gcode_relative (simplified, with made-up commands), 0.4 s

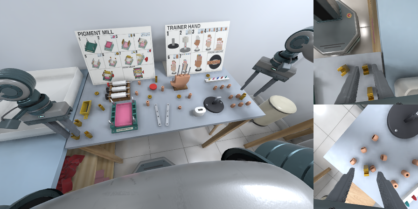R 413 -588 75, 0 0 -100, 83 55 0, 56. L 352 325 46, -18 0 -98, -2 100 0, 32. Camera 124 -14 500, 57 -11 -82, -19 -98 0

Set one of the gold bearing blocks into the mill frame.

T2 G91 G1 X0.6 Y0.6 Z-4.3 A-0.1 B0.2 C0.3 S31.8
